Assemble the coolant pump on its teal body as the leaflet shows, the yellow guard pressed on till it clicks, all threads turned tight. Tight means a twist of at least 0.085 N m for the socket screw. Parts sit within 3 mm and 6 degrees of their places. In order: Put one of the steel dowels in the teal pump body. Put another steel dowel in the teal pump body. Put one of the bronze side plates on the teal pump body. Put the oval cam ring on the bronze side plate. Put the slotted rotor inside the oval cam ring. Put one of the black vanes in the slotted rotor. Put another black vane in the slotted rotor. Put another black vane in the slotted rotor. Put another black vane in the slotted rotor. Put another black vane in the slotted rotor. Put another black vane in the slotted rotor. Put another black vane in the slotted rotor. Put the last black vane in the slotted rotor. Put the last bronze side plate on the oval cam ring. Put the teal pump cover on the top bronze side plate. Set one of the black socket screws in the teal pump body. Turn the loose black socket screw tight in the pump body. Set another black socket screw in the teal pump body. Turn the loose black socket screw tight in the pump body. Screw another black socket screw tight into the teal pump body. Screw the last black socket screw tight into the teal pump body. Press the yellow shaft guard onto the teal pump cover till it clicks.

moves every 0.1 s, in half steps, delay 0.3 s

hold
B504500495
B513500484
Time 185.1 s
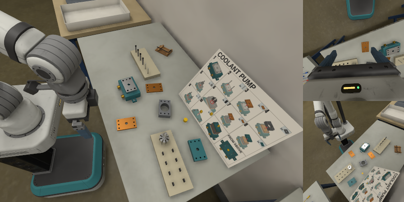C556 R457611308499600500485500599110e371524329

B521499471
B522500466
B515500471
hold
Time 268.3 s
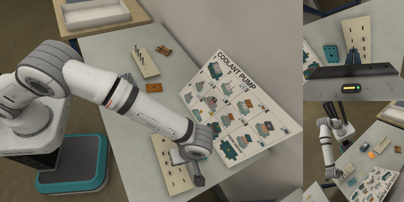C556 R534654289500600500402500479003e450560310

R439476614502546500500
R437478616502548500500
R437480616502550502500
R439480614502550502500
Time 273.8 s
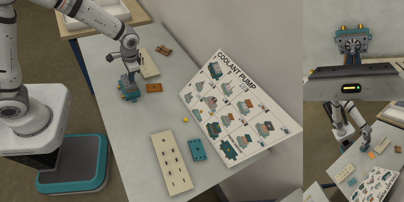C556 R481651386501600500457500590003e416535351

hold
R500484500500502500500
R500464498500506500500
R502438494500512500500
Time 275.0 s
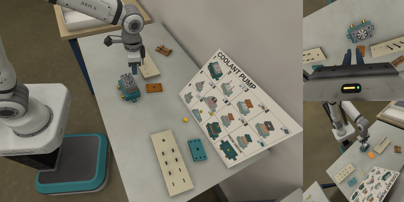C556 R487626372500600500488500599014e407530343

R549530382500550500500
R549530382500552500500
R549532382498552500500
R549532384498552500500
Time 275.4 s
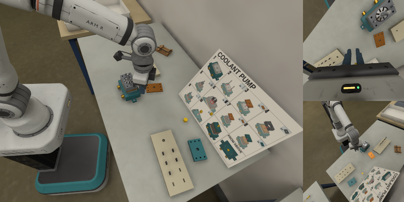C556 R498629347500600501523499597014e412532336

R549530382498552500500
R551530382498550498500
R551532382498548498500
R549538384500546500500
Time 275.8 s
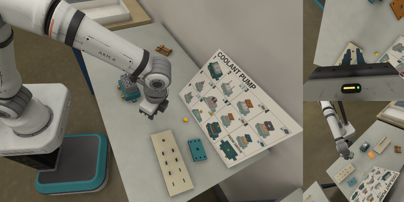C556 R508635321499600501559500581017e423536328

R547546388500544500500
R545560398498540498500
R538570412498534498500
R526574440500526500500
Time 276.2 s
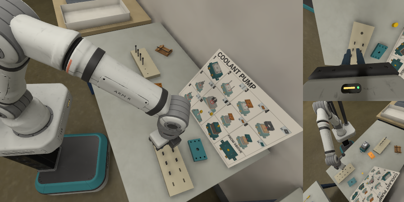C556 R519642296499600501584500555017e435545317

R514570466500520500500
R506552486498512498500
R502530496
R500514500
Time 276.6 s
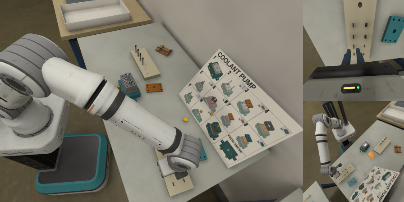C556 R526657279499600501594500534017e445557306

R500504500500500500500
hold
hold
hold
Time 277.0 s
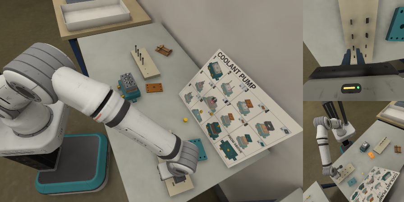C556 R526663278500600500595500530017e448561304

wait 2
R500508500
R502516500
R502520500
R500516500
R498510500
hold
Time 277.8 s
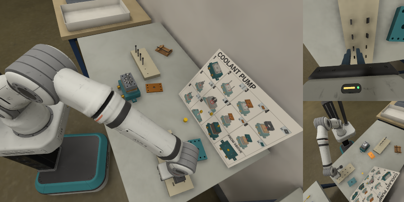C556 R527665278500600500595500530017e449562304

hold
R500498500500500500483
hold
hold
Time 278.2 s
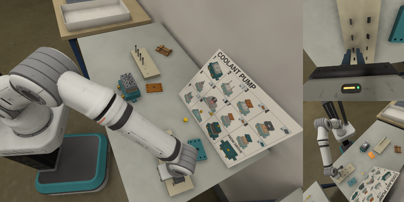C556 R527667278500600500595500530017e450563304

R500500500
hold
hold
R500484500
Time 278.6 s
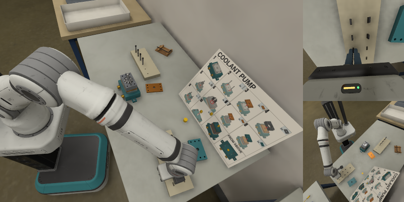C556 R527667278500600500595500530003e450563304

R498468502
R496450508
R490442522
R478438548500498500500
R464440576500496500500
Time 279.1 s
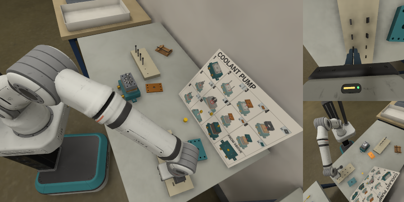C556 R527664278500600500595500530003e448561304

R453450596
R449462608500496502500
R449472612
R447476614502496502500
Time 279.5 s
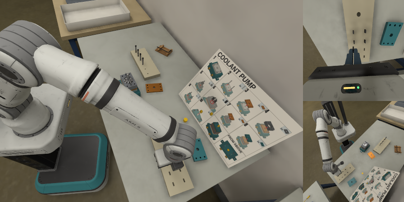C556 R522651288501600500595499532003e441551311

R445478614502494500500
R447478614502494500500
R447478616
R447480614502496502500
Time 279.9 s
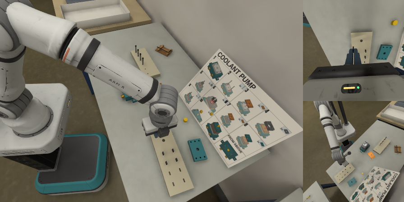C556 R511644312500600499594500534003e430541323

R447480614502494502500
R447478614
R447480616502496500500
R447486616502496500500
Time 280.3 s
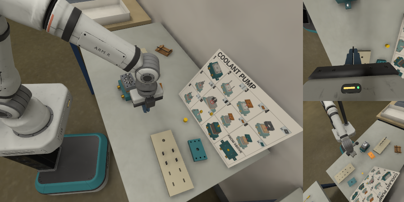C556 R499639337500600500593500538003e419534332

R449498610500496500500
R453512600500496502500
R466530576
R478542550
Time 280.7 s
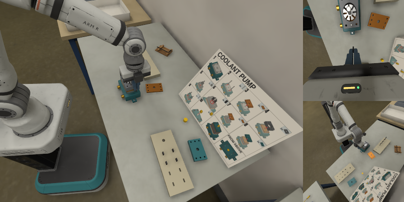C556 R488635362501600500591500541003e409531340

R490538524
R498526508
R500514502
R500506500
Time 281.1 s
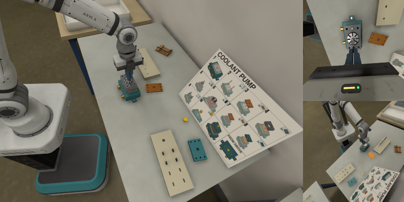C556 R480641378500600499591501542003e409531346

hold
hold
hold
hold
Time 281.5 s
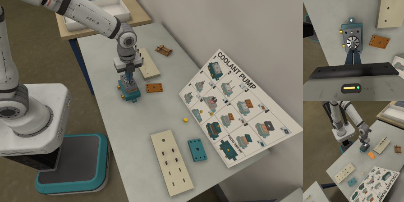C556 R479645379500600500591500542003e411532347

hold
R500502500
R502506500
R502508500
R500508500
R498506500
hold
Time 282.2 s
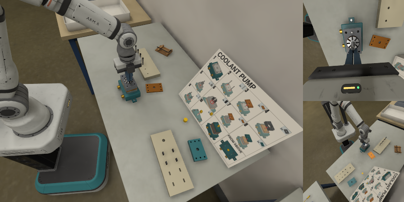C556 R479646379500600500591500542003e411532347

R498500500
R498500498
hold
R500502500
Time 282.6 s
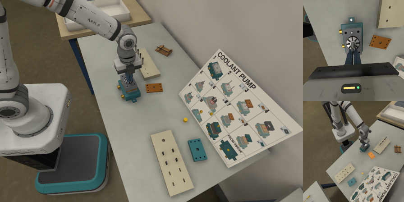C556 R479647379500600500591500542003e412533347

R500502502
hold
hold
hold
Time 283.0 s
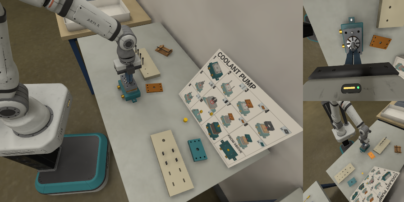C556 R479647379500600500591500542003e412533347

R500502500
R500504500
R500506500
R500508500
R500510500
